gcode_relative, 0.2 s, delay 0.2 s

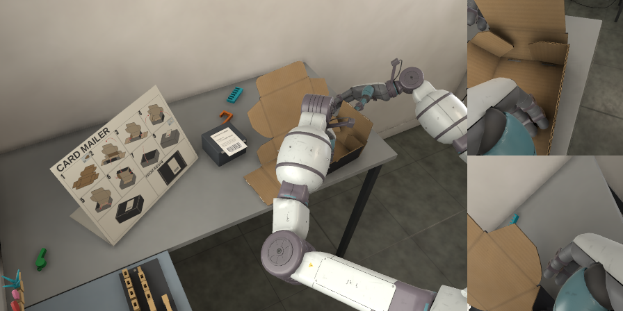R 933 -70 97, -25 95 -20, 84 11 -53, 101, tips 22 -5 153, 30 117 155, 5 117 154. L 754 115 44, -48 21 -86, -61 62 49, 70, tips 21 -12 153, 30 -104 155, 6 -102 154. Base. Camera 91 745 1081, 61 -27 -75, -41 -91 0

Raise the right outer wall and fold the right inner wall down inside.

T1 G91 G1 X-13.3 Y15.8 Z1.3 A3.1 B3.9 C2.9 S98.2
T1 M100 (thumb) 0.1 1.1 0.4
T2 G91 G1 X0.0 Y0.0 Z0.0 A0.0 B0.0 C0.0 S81.7
T2 M100 (middle) -0.5 -1.3 0.0
